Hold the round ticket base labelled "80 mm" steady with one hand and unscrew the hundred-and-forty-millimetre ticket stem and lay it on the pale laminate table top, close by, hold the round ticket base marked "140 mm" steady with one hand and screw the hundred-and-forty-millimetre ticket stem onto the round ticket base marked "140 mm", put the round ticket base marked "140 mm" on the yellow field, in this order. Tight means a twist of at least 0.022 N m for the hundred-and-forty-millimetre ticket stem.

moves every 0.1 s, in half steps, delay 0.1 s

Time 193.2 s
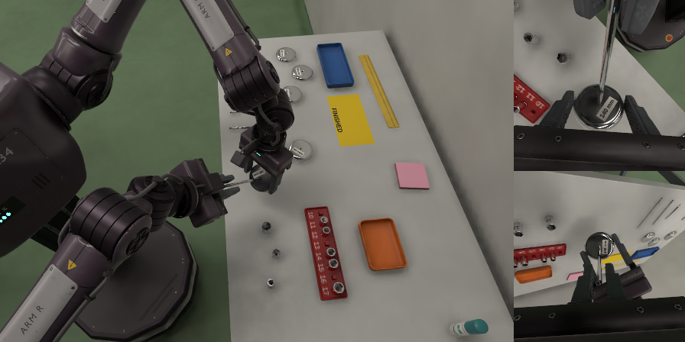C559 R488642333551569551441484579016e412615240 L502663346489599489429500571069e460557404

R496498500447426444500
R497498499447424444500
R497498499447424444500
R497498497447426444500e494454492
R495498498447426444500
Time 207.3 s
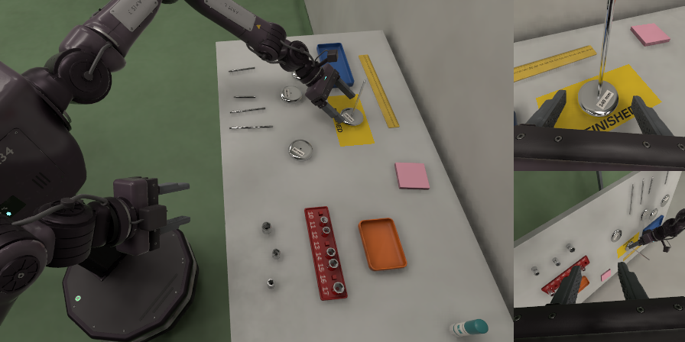C559 R468629317550569551500440580050e399611224 L562674415575557466458500409090e446588437

L439434525
L450446521
L467464514
L485482506
hold
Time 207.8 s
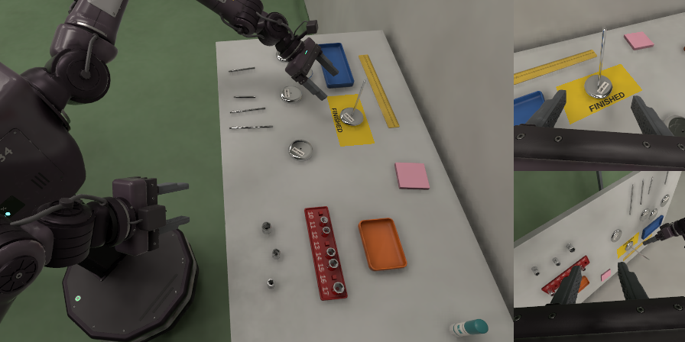C559 R468629317550569551500440580050e399611224 L550661421575557466458500409090e435577438

hold
L497498499
hold
hold
hold
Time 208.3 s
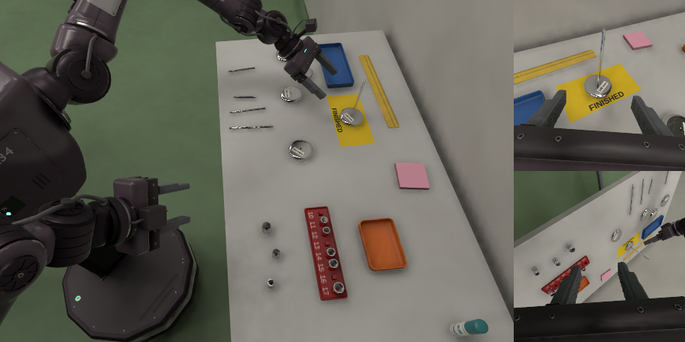C559 R468629317550569551500440580050e399611224 L550661421575557465458500409090e435577438

hold
hold
hold
hold
hold
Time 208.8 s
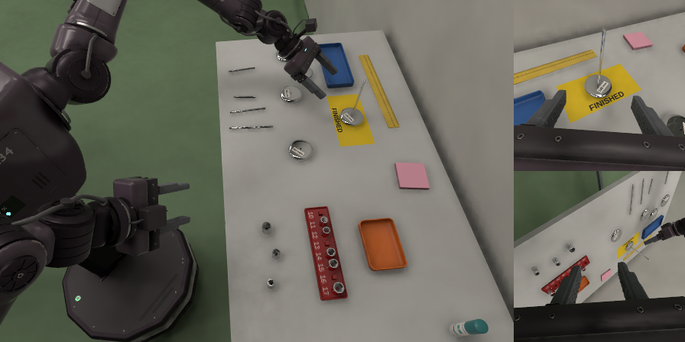C559 R468629317550569551500440580050e399611224 L550661421575557465458500409090e435577438

hold
hold
hold
hold
hold
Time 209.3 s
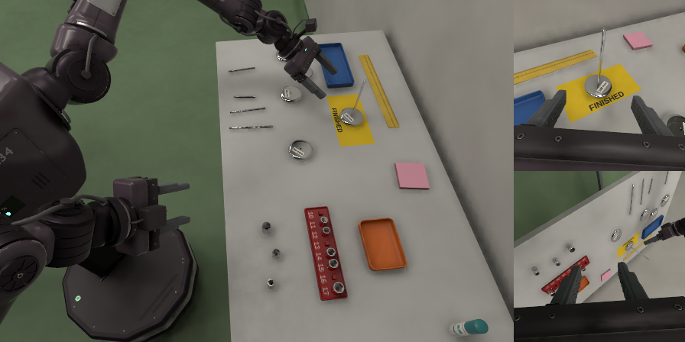C559 R468629317550569551500440580050e399611224 L550661421575557465458500409090e435577438

done
